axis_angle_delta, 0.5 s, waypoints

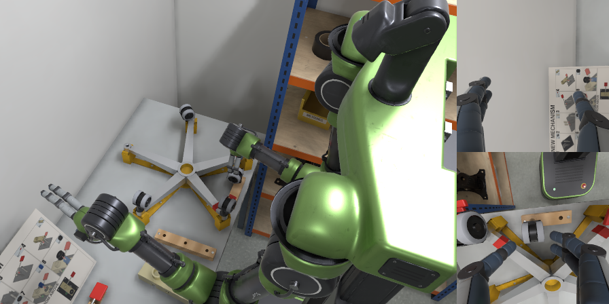R 338 -356 139, -3 0 -100, 1 100 0, 53, tips 0 -35 145, 12 35 147, -12 35 147. L 643 171 430, 87 -23 -43, -42 11 -90, 126, tips 0 75 145, 12 -74 147, -12 -74 147. Base. Camera 141 557 1371, 16 -60 -78, -94 -33 7

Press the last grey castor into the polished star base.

right position: 0.0 0.0 -1.6; rotation: -0.15 0.22 0.96 0.4; gripper: 5.4; thumb: 0.0 0.0 0.0; index: 0.0 0.0 0.0
left position: 0.0 0.0 0.0
base: 0.0 0.0 0.0
